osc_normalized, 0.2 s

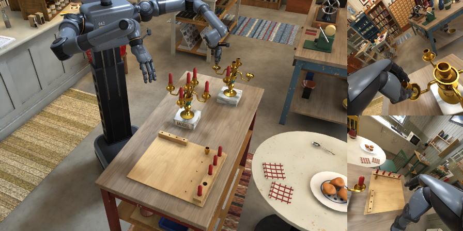R 607 -25 423, 0 0 -100, 100 0 0, 96, tips 17 -13 122, 29 106 123, 6 107 125, -18 107 121. L 445 523 262, 5 4 -100, 71 -71 1, 18, tips 17 -27 124, 25 -62 125, 6 -63 124, -14 -43 56. Base. Camera 1781 -551 1205, -67 39 -63, 50 87 0

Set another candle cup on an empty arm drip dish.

[0.000, 0.000, 0.000, 0.000, 0.000, 0.000, -1.00, 0.000, 0.000, 0.000, 0.000, 0.000, 0.000, 0.000, 0.000, 0.000, 0.000, 0.000, 0.000, 0.003, -0.005, -0.027, 0.012, -0.006, 0.000, 0.93, 0.000, 0.000, 0.000, 0.000, 0.000, 0.000, 0.000, 0.000, 0.000, 0.000, 0.000, 0.000, 0.000, 0.000, 0.000]
